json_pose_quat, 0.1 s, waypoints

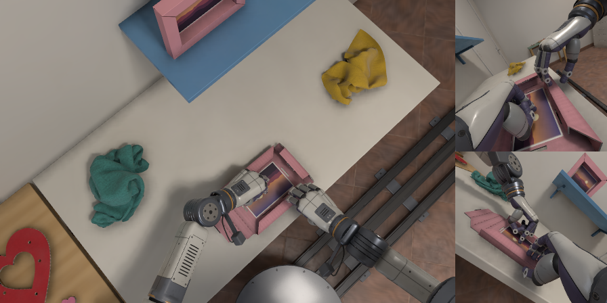R 346 -233 816, 38 2 -93, 92 5 38, 23, tips 15 28 124, 21 66 125, 4 65 125, -13 67 122, -27 69 109. L 430 -195 793, -24 -34 -91, -5 94 -34, 0, tips 21 -44 80, 17 -50 125, 6 -44 74, -10 -40 66, -23 -39 60. Base. Camera 390 -26 1816, 18 -16 -97, -67 -75 0
{"right": {"position": [0.346, -0.233, 0.816], "rotation": [0.134, 0.677, 0.711, 0.140], "gripper": 0.023, "thumb": [0.015, 0.028, 0.124], "index": [0.021, 0.066, 0.125], "middle": [0.004, 0.065, 0.125], "ring": [-0.013, 0.067, 0.122], "little": [-0.027, 0.069, 0.109]}, "left": {"position": [0.430, -0.195, 0.793], "rotation": [0.122, 0.002, -0.977, 0.176], "gripper": 0.000, "thumb": [0.021, -0.044, 0.080], "index": [0.017, -0.050, 0.125], "middle": [0.006, -0.044, 0.074], "ring": [-0.010, -0.040, 0.066], "little": [-0.023, -0.039, 0.060]}, "base": [0.000, 0.000, 0.000]}

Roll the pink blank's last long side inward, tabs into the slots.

{"right": {"position": [0.347, -0.234, 0.811], "rotation": [0.129, 0.678, 0.710, 0.141], "thumb": [0.015, 0.027, 0.124], "middle": [0.004, 0.065, 0.126]}, "left": {"position": [0.431, -0.196, 0.781], "rotation": [0.123, 0.004, -0.978, 0.170], "index": [0.015, -0.062, 0.127], "little": [-0.022, -0.039, 0.061]}, "base": [0.000, -0.001, 0.000]}
